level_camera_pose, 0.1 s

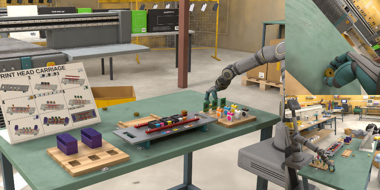R 354 555 1843, 0 100 0, -57 0 82, 21, tips 12 21 105, 20 54 106, 6 55 105. Base. Camera 1390, 0 26 97, 100 1 0
R588639711500600500443500582021t500500500i500500500m500500500 B500500500

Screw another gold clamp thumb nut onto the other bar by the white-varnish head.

R588638711500600500443500582005t501514497i499496499m500494498
